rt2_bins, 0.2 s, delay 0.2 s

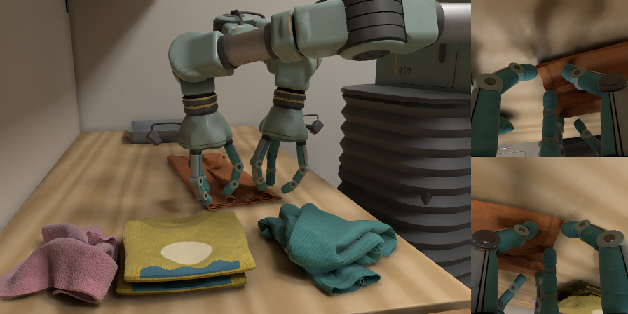R 446 -25 33, 16 -4 -99, 33 95 1, 34, tips 0 -25 146, 22 13 146, -22 13 147. L 570 -34 33, -13 -2 -99, 19 -98 0, 35, tips 0 25 147, 22 -13 147, -22 -12 147. Base. Camera 865 677 289, -42 -87 -24, -90 43 0

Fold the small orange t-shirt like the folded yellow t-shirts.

0 128 128 124 128 128 128 192 128 128 128 128 128 128 128 128 128 128 128 124 128 128 128 193 128 128 128 128 128 128 128 128 128 128 128 128
